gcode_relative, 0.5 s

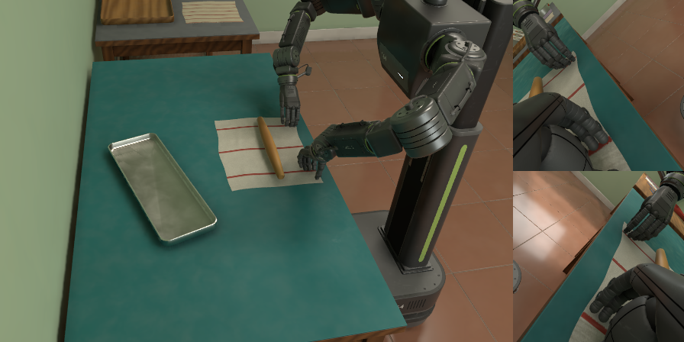R 358 -144 13, 0 0 -100, 3 100 0, 30, tips 12 17 105, 17 61 105, 3 59 105, -10 60 102, -23 62 92. L 359 123 13, 0 0 -100, -4 100 -1, 28, tips 13 -19 105, 18 -58 105, 3 -60 105, -10 -59 103, -23 -60 91. Base. Camera 777 1151 895, -18 -75 -63, -98 20 4

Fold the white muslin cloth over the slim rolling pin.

T1 G91 G1 X0.2 Y15.5 Z1.1 A-0.1 B-0.1 C0.5 S12.9
T1 M100 (thumb) 0.3 5.7 -0.2
T1 M100 (index) 0.1 -7.6 -0.2
T1 M100 (middle) 0.0 -8.2 0.0
T1 M100 (ring) 0.0 -8.0 0.0
T1 M100 (little) -0.2 -8.2 0.0
T2 G91 G1 X0.0 Y-15.5 Z0.8 A0.0 B0.0 C0.0 S10.5
T2 M100 (thumb) -0.5 -4.6 0.5
T2 M100 (index) -0.1 8.6 0.1
T2 M100 (middle) 0.0 8.5 -0.3
T2 M100 (ring) 0.0 9.8 -0.4
T2 M100 (little) 0.0 7.1 0.0
